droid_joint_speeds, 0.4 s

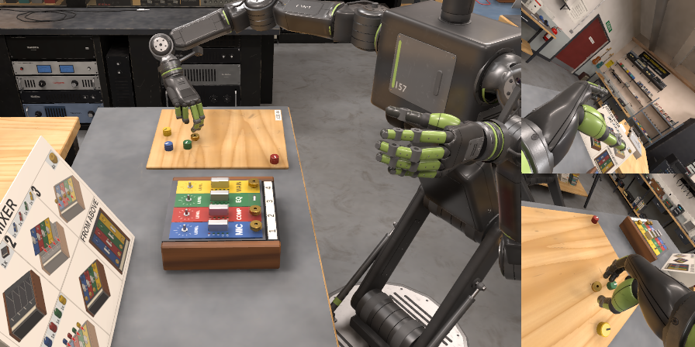R joints 90 67 -114 53 140 -87 -117, 419 -502 62, -1 1 -100, -5 100 1, 36, tips 15 21 124, 23 72 125, 6 73 125, -10 40 66, -22 39 60. L joints 22 28 19 138 43 -62 92, 469 254 419, 63 -77 9, -76 -64 -13, 96, tips 15 12 123, 21 -106 124, 4 -106 125, -13 -107 122, -28 -104 102. Torso joints 456. Base. Camera 1007 710 782, -47 -69 -55, -83 56 2

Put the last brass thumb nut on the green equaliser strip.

[-0.03, 0.01, 0.01, 0.03, 0.00, 0.03, 0.00, 0.62, 0.000, 0.000, 0.000, 0.000, 0.000, 0.000, 0.000, 0.000, 0.000, 0.000, 0.000, 0.000, 0.000, 0.000, 0.000, 0.00, 0.00, 0.00, 0.00, 0.00, 0.00, 0.00, 0.00, 0.000, 0.000, 0.000, 0.000, 0.000, 0.000, 0.000, 0.000, 0.000, 0.000, 0.000, 0.000, 0.000, 0.000, 0.000, 0.000, 0.000, 0.000, 0.000]
